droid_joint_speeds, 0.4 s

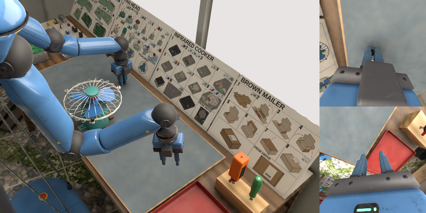R joints 36 11 111 0 -114 100, 425 -464 194, 11 -8 -99, 69 -72 14, 36. L joints -7 38 38 0 -76 -83, 626 146 28, 0 0 -100, -100 0 0, 12. Torso joints 744. Base. Camera -65 -974 1131, 46 55 -70, 78 -62 3

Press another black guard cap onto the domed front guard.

[0.00, -0.01, -0.01, 0.00, 0.02, 0.00, 0.61, 0.00, 0.01, -0.05, 0.00, 0.03, 0.00, 1.00, 0.026, 0.000, 0.000, 0.000]
